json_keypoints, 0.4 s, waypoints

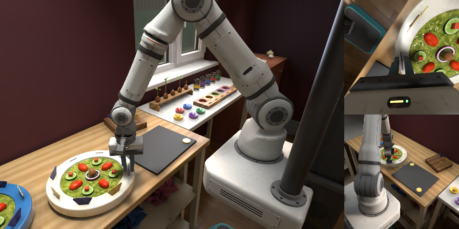R 403 304 870, -1 0 -100, 70 72 -1, 14. Base. Camera -101 689 1406, 56 -69 -45, -77 -64 3
{"arm": {"points": [404.0, 304.9, 989.9, 390.9, 292.1, 870.1, 414.8, 316.7, 869.8]}, "base": [0.0, 0.0, 0.000]}

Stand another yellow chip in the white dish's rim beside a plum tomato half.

{"arm": {"points": [404.3, 304.6, 1007.5, 390.9, 292.4, 887.6, 415.0, 316.9, 887.3]}, "base": [0.1, 0.1, 0.000]}
